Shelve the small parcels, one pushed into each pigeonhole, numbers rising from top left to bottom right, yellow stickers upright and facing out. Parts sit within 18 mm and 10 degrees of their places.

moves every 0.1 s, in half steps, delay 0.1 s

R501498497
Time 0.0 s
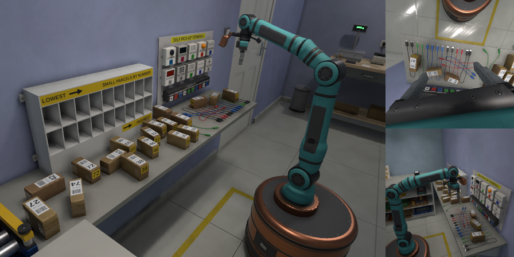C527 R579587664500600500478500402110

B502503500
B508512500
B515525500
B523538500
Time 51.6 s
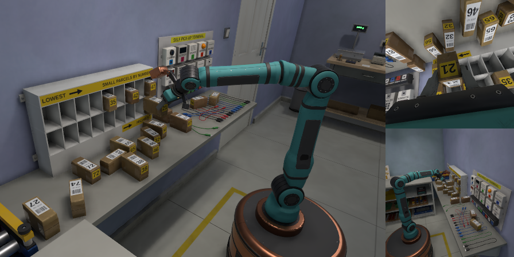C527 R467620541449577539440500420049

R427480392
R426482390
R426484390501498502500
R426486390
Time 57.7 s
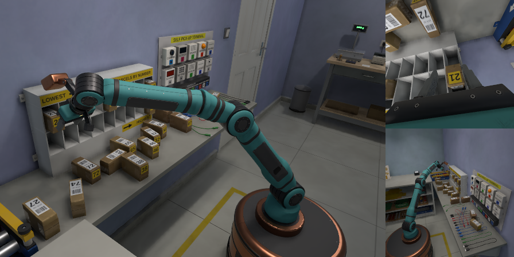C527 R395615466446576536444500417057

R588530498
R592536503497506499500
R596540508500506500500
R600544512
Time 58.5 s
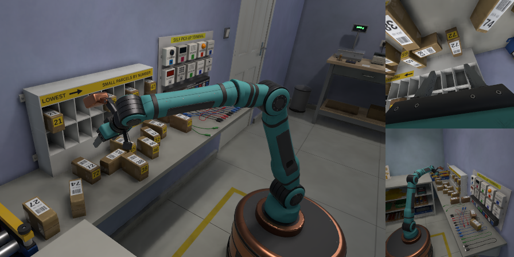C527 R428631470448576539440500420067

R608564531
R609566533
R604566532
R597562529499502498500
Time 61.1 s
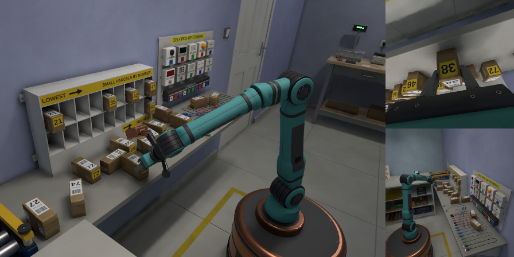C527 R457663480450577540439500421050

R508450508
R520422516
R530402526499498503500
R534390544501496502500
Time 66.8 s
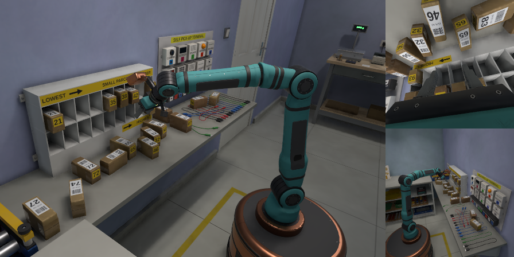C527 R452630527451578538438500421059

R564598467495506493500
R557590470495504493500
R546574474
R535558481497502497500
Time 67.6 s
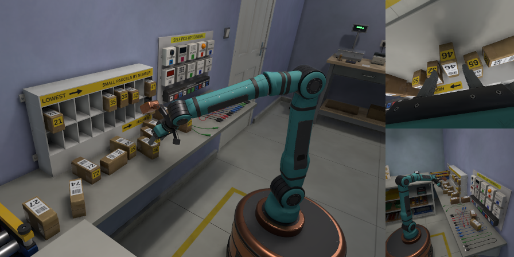C527 R466653519456582537435500424059

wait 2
R501516502500500500496
R497538503
R496558506500500500496
R494562507
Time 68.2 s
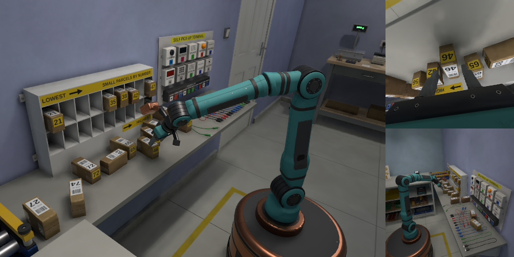C527 R466657519456582537435500424052

R496554506500500500496
R498544505
R500526504500500500497
hold
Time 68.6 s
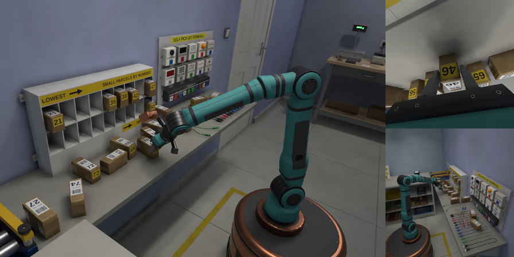C527 R465667520456582537435500424045

R503500501
R503498501500500500496
hold
R503498501500500500496
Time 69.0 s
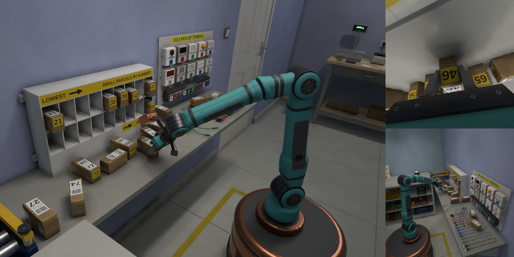C527 R465668520456582537435500424043

hold
R503494501
R503478501
R503454501
R503424503501498502500
R505404507501496502500
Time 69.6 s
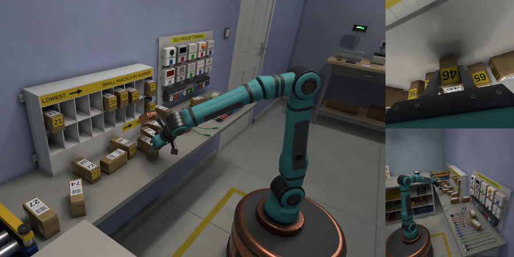C527 R465664520457582537435500424043

R512390519501494502500
R518386532500494500500
R524388548500492500500
R528390558
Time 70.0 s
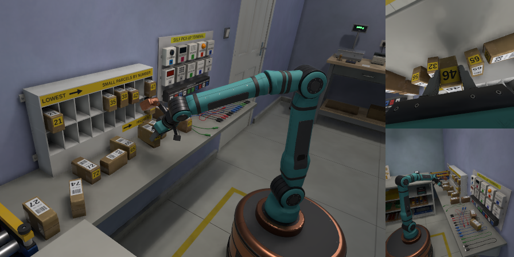C527 R467645523455582536438500422043

R532396567501494502500
R534400570501494502500
R530404576501492502500
R520410580500492500500
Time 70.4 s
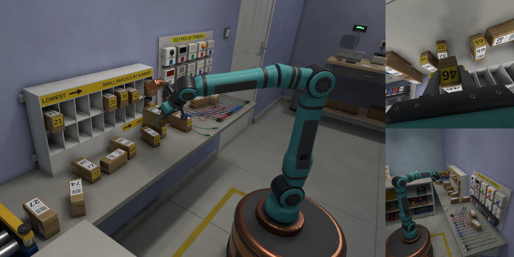C527 R472628535453582534441500419043

R505424580500494500500
R491442577500496500500
R478460568503496501500
R474476552
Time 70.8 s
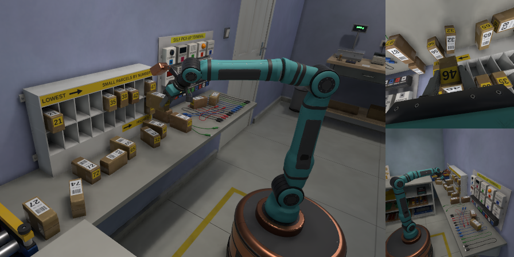C527 R473616548453582531444500417043

R483486531
hold
hold
R502496499
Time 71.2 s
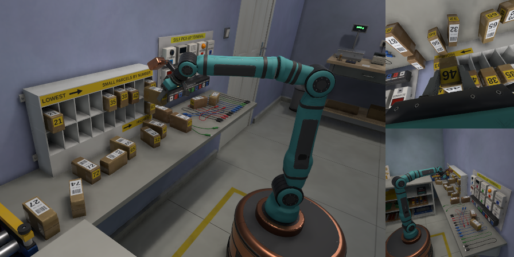C527 R469613554452582532445500417043

hold
hold
hold
R484498513
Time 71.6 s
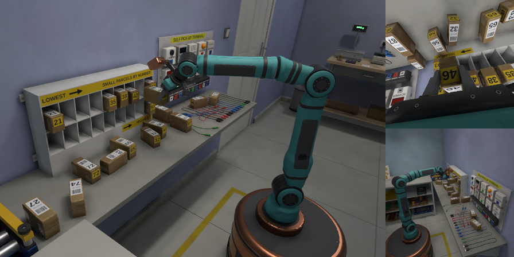C527 R469613554452582532445500417043

R463498526
R440498542498500501500
R429498549
R426496550
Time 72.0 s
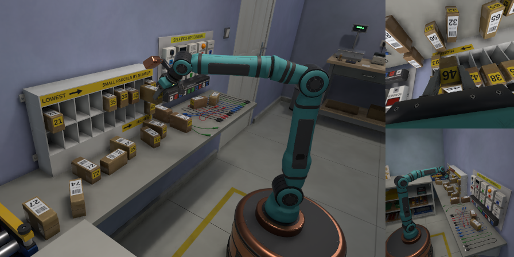C527 R460614560452582531445500416043

R428496550
R432496546
R441496540
R453500533
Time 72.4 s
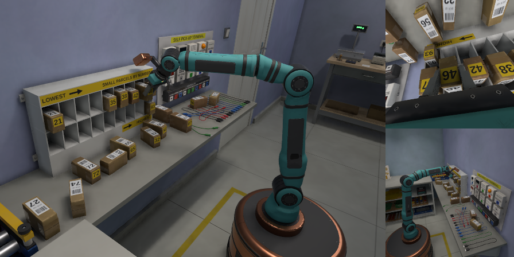C527 R448614568452582531445500417043

R465502525
R475506517
R483506511
R492504506
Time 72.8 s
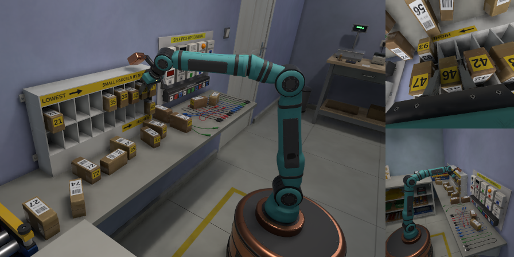C527 R442615572452582531445500417043

R499500503
hold
hold
R503498501500500500510
R504498498500500500507
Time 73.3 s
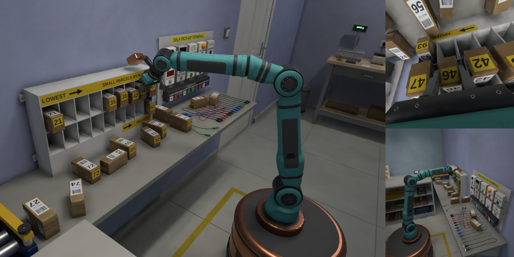C527 R442615572452582531445500417043

R516498491
R531498481
R553496467
R569498458503500503500
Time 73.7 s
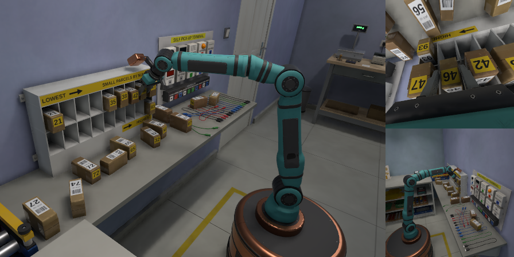C527 R445615570452582531445500417050

R574506459506498510500
R569516469512496519500
R561530485518494527500
R553542497520494533516
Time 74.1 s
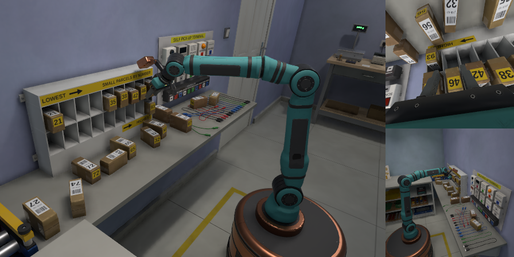C527 R457617564446577535446500416050

R541558511522492536500
R533572521522490536500
R526582526518488532500
R525586524514488524500
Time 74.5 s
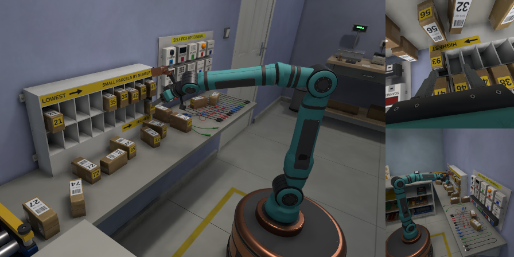C527 R464628566429558541450500413066

R527592517509490516500
R529598512504492509500
R526586506
R522568506500496500500
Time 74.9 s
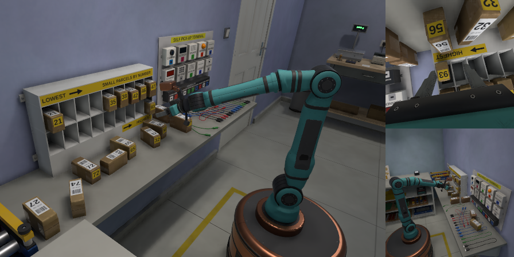C527 R468645569421548539456500410066

R514540503
hold
hold
hold
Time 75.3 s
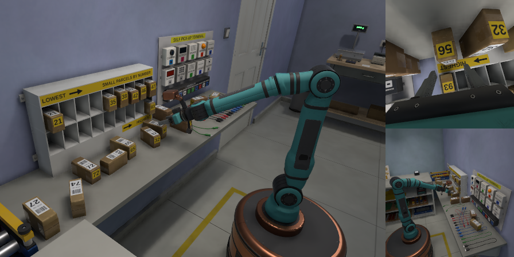C527 R470652569421548538457500410066

hold
hold
R499510503500500500496
R495522504
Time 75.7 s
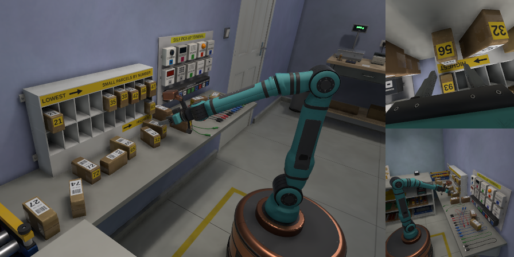C527 R470652570421549538457500410063

R492538506500500500496
R489540505
R491538504500500500496
R493530503
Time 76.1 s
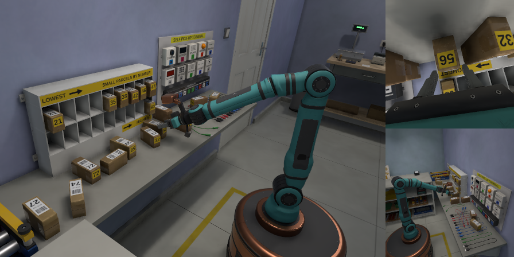C527 R468659571421549538457500410055

R496520502
hold
hold
R502496499501500502496
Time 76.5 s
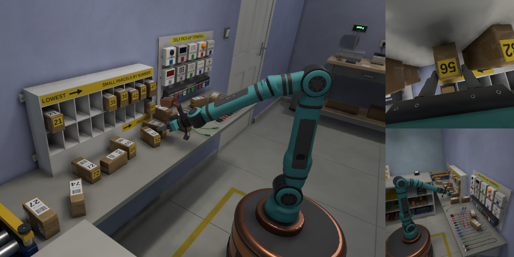C527 R467662571421549538457500410055

hold
R502498499500500500496
hold
R503496501
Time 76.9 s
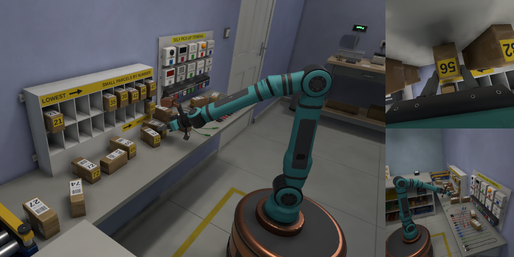C527 R467662571421548538457500410050

R506488498
R510478494499502498496
R522472486499504498500
R534472477498506496500
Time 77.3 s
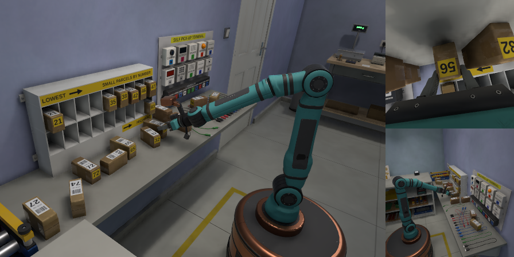C527 R469659570422550538456500410049

R541478474498508494500
R539482475
R527490482498504496500
hold
